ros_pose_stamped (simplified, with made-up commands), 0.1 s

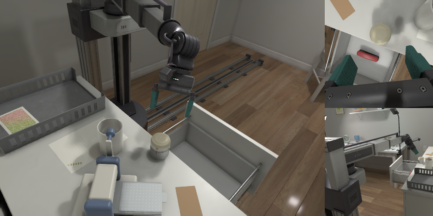R 766 -319 369, 26 -46 -85, -87 -50 0, 94. Camera 1090 -710 778, -52 57 -63, 69 72 8
pose: {position: {x: 0.7665, y: -0.3194, z: 0.3694}, orientation: {x: 0.833, y: -0.481, z: 0.238, w: 0.138}}
gripper: {position: 0.0940}

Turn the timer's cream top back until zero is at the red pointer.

pose: {position: {x: 0.7664, y: -0.3193, z: 0.3423}, orientation: {x: 0.830, y: -0.480, z: 0.246, w: 0.142}}
